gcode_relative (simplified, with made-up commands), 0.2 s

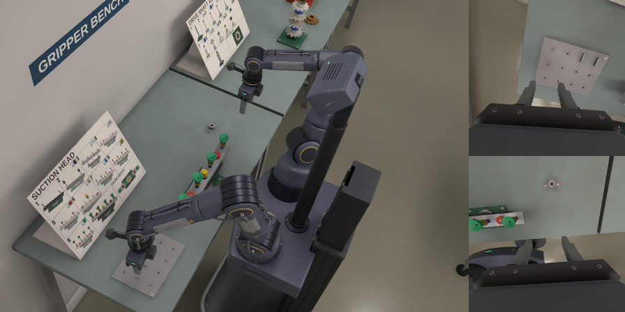R 320 -265 242, 0 0 -100, 1 -100 0, 60. L 347 428 134, 0 0 -100, 17 -98 0, 45. Base. Camera -67 1016 1571, 19 -60 -77, -90 -43 12

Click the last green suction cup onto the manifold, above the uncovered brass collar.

M2
